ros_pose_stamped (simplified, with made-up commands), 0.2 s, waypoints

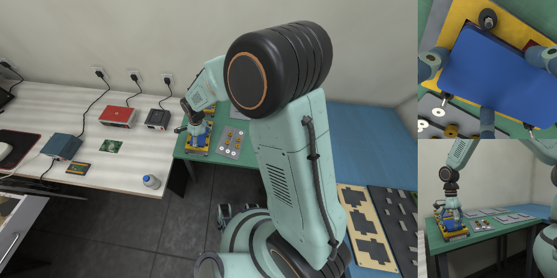R 399 263 872, 1 0 -100, 99 -16 1, 81, tips 0 -48 146, 42 25 147, -42 24 147. Base. Camera 39 210 1503, 49 0 -87, -1 -100 0
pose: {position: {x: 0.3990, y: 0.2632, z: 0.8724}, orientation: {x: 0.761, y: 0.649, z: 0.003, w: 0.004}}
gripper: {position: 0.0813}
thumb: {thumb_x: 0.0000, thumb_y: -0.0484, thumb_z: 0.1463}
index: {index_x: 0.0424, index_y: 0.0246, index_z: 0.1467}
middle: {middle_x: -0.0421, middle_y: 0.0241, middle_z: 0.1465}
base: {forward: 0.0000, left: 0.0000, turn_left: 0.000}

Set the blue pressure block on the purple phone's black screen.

pose: {position: {x: 0.3992, y: 0.2633, z: 0.8718}, orientation: {x: 0.761, y: 0.649, z: 0.003, w: 0.004}}
gripper: {position: 0.0664}
thumb: {thumb_x: 0.0000, thumb_y: -0.0359, thumb_z: 0.1446}
index: {index_x: 0.0246, index_y: 0.0164, index_z: 0.1437}
middle: {middle_x: -0.0243, middle_y: 0.0158, middle_z: 0.1435}
